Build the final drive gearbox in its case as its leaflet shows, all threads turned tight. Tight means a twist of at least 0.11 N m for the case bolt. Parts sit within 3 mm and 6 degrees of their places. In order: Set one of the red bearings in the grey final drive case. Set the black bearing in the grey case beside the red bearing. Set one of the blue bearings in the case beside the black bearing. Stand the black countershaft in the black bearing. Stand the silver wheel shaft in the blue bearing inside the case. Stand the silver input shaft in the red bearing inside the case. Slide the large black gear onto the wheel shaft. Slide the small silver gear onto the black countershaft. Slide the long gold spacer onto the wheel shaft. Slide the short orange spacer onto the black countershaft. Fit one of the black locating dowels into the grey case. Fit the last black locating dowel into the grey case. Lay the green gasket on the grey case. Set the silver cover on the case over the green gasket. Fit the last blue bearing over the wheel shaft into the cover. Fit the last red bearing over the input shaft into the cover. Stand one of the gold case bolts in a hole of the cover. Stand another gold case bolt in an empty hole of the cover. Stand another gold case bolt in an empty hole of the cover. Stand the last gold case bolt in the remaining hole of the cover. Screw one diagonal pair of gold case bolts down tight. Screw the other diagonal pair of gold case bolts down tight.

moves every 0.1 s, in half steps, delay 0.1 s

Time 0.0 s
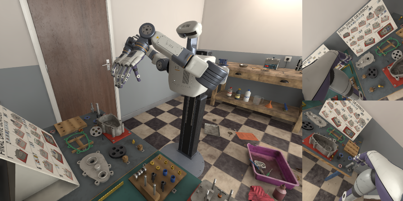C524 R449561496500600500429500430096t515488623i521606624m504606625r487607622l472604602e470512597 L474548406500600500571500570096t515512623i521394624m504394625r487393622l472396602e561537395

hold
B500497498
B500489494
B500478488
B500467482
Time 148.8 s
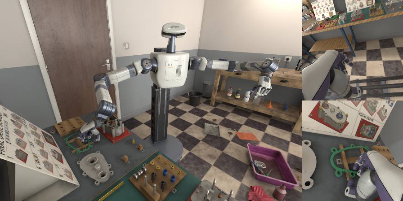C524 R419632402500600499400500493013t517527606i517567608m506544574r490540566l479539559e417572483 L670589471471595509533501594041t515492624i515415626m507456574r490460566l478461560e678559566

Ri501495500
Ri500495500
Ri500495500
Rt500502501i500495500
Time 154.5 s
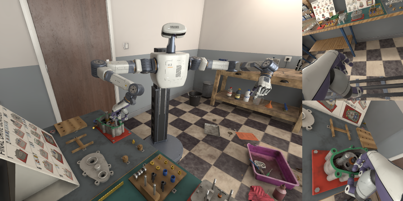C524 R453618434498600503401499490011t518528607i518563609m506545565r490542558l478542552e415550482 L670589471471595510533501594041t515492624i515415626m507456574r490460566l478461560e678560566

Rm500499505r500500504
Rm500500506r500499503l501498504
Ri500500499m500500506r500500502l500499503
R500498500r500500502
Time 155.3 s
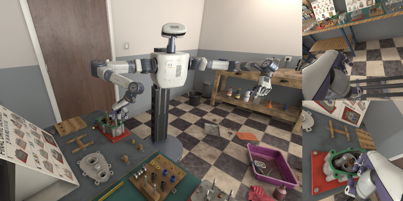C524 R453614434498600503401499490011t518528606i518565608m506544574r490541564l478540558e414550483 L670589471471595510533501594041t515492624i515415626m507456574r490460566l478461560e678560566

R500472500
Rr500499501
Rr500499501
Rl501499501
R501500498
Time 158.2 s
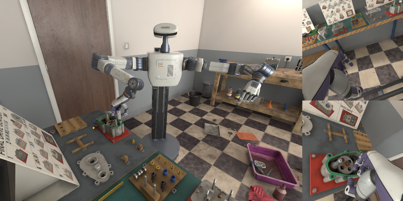C524 R452610434499600503400499490011t518528606i518565608m506544574r490540566l479539559e417539484 L632589446474595517557501582041t515492624i515415626m507456574r490460566l478461560e666560536

hold
hold
hold
hold
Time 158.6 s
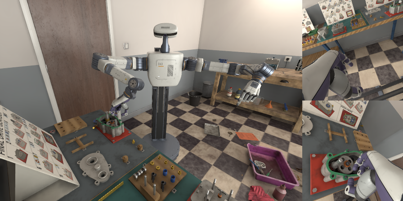C524 R453610434498600503401499490011t518528606i518565608m506544574r490540566l479539559e417539484 L633589447474595517557501582041t515492624i515415626m507456574r490460566l478461560e666560536

hold
hold
hold
Rt500498504i498504506
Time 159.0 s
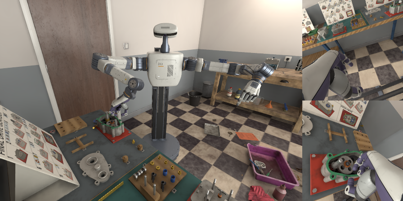C524 R453610434499600503401499490011t518528606i518565608m506544574r490540566l479539559e417539484 L633589446474595517557501582041t515492624i515415626m507456574r490460566l478461560e666560536

Rt500487513i497516515
Rt500475517i497531516
Rt500469513i499534509
Rt500473504
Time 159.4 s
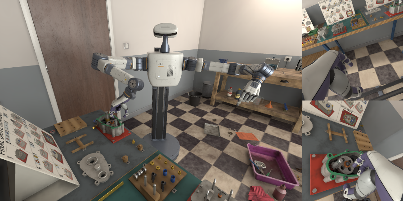C524 R453610434499600503401499490050t518504624i514596625m506544574r490540566l479539559e417539484 L633589446474595517557501582041t515492624i515415626m507456574r490460566l478461560e666560536

Rt498484499i501510499
Rt497492498
hold
R500496500t499509501i500495502
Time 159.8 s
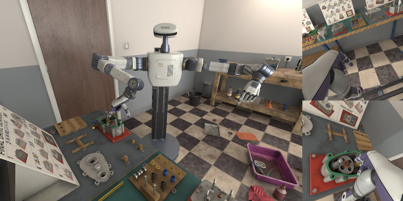C524 R453610434499600503401499490071t516488623i515605624m506544574r490540566l479539559e417539484 L633589446474595517557501582041t515492624i515415626m507456574r490460566l478461560e666560536

R501480498500494500500t500517501i500488501
R499462494503488499500i500488501
R497460479506474502500t500512500i500489500
R496468461508460503500t500514500i500489500
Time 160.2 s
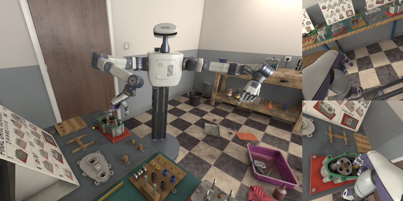C524 R453605433498600504401499484049t516504624i515592626m506544574r490540566l479539559e416538485 L633589446474595517557501582041t515492624i515415626m507456574r490460566l478461560e666560536

R494482442509448504500t500515500i500489500
R493492429511442502500t500513500i500489500e507490497
R490500423511436505500t500509500i500489500e508492496
R490504423510436507500t500498500i500498500e506498495
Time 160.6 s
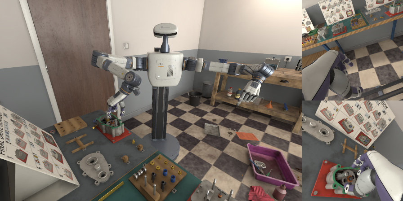C524 R451601421493599510414500448026t515520624i515579626m506544574r490540566l479539559e417535485 L633589446474595517557501582041t515492624i515415626m507456574r490460566l478461560e666560536

R492510424509434508500t500506499i500492499m500500499r500500499l500500499e505508493
R492512424506436509500t500502500i500495500m500500501r500500501l500500501e505510493
R490514426505436511500t500507499i500491499m500500499r500500499l501500500e508506491
R492512427505436511500t501517496i502481495m500500497r500500497l500500498
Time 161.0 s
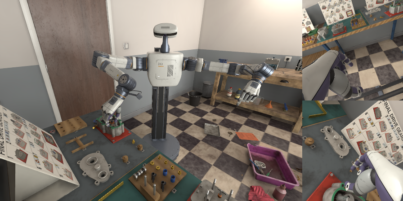C524 R449603405482598511447500415018t515524624i516571625m506543574r490540566l479539559e419536484 L633589446474595517557501582041t515492624i515415626m507456574r490460566l478461560e666560536

R492514427504434512500t500504499i500495499m500500499r500500499l500500499
R492514427502434511500t499495501i499505501m500500501r500500501l500500501
R492514427500436510500
R491516428499436512500
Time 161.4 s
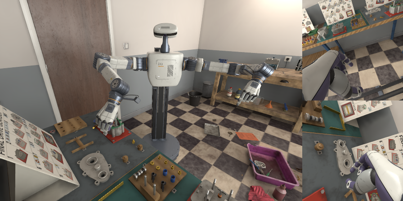C524 R447605389470595503491500400012t515528623i516566625m506543573r490540565l479539559e421538481 L633589446474595517557501582041t515492624i515415626m507456574r490460566l478461560e666560536

R492518427497434512500m500500501e516522484
R491518428497436512500
R491520436496440509500
R490524440494444508500
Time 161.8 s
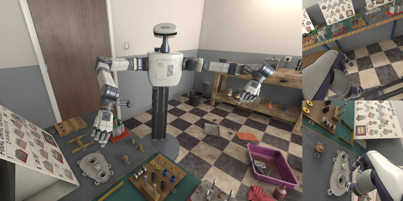C524 R445608374464592487536500407018t514524624i515569625m506544574r490540566l479539560e424543478 L633589446474595517557501582041t515492624i515415626m507456574r490460566l478461560e666560536

R491528446494446508500
R491530453494450508500
R492534466493456507500
R495538479494466505500
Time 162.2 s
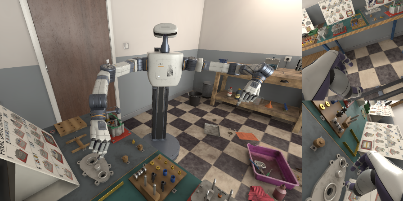C524 R444615362468589469570500428018t514524624i515569625m506544574r490540566l479539560e433558472 L633589446474595517557501582041t515492624i515415626m507456574r490460566l478461560e666560536

R497530491495478504500
R499516497
hold
hold
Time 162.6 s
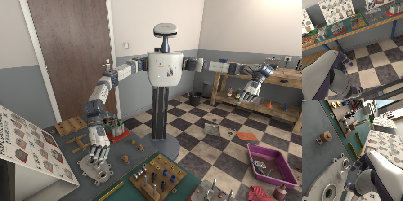C524 R444619360470588464576500435018t514524624i515569625m506544574r490540566l479539560e435563471 L633589446474595517557501582041t515492624i515415626m507456574r490460566l478461560e666560536

hold
R500514500
R500526500
R500534500500498500500
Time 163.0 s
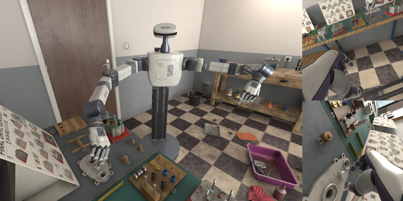C524 R444622360469588464576500435018t514524624i515569625m506544574r490540566l479539560e436564471 L633589446474595517557501582041t515492624i515415626m507456574r490460566l478461560e666560536

R499528497
R498524499
R501514498
R500508500
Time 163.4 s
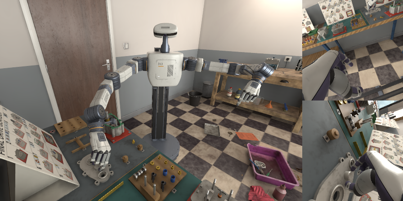C524 R444627360470588463577500436018t514524624i515569625m506544574r490540566l479539560e438567471 L633589446474595517557501582041t515492624i515415626m507456574r490460566l478461560e666560536

hold
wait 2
Rt501505500i500496500
hold
Ri500496500
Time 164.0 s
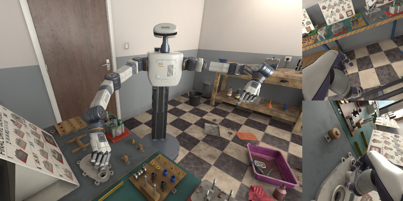C524 R444627360470588463577500436016t515525624i515569625m506543574r490540566l479539560e439568471 L633589446474595517557501582041t515492624i515415626m507456574r490460566l478461560e666560536

Rt500504500i500496500
Ri500496500
Rt500500499i500499500
Rt501506498i501494498m500500499r500500499l500500499
Rt501513496i502488496m500500497r500500497l500500497
Rt501516496i502484495l501500497
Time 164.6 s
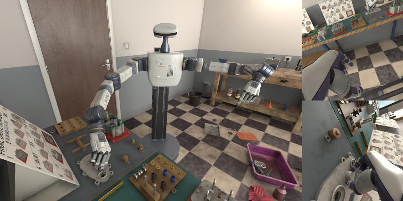C524 R444627360470588463577500436010t515529624i516564625m506544574r490540565l479539559e439568471 L633589446474595517557501582041t515492624i515415626m507456574r490460566l478461560e666560536

Rm500500497r500500497
Rt501516496m500500497r500500497l501501498
Rm500500497l500500498
Rm500500497r500500497l500500498
Rt502515495m500500497r500500497l500500498
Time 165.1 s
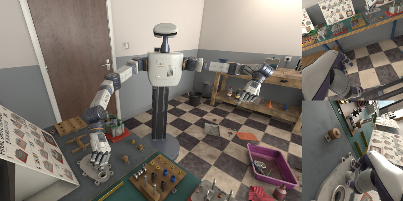C524 R444627360470588463577500436008t515530624i515564625m507544569r490540561l479540555e438568471 L633589446474595517557501582041t515492624i515415626m507456574r490460566l478461560e666560536

hold
R500490500m500500497r500501498l500501498
R502474501
R500450510m500500497r500501498l500501498
